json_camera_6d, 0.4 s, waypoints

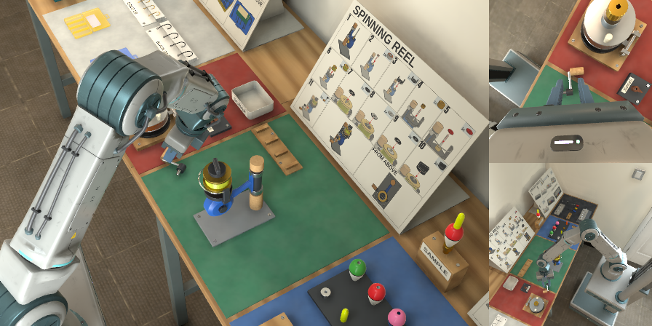R -155 -26 1458, -37 45 82, 43 -70 57, 28. Base. Camera 1168, 0 -63 -78
{"arm": {"position": [-0.155, -0.026, 1.458], "rotation": [-0.825, -0.561, -0.065, 0.429, -0.697, 0.574], "gripper": 0.028}, "base": [0.000, 0.000, 0.000]}

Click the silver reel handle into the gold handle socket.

{"arm": {"position": [-0.157, 0.001, 1.492], "rotation": [-0.832, -0.548, -0.084, 0.406, -0.706, 0.580], "gripper": 0.028}, "base": [0.000, 0.000, 0.000]}
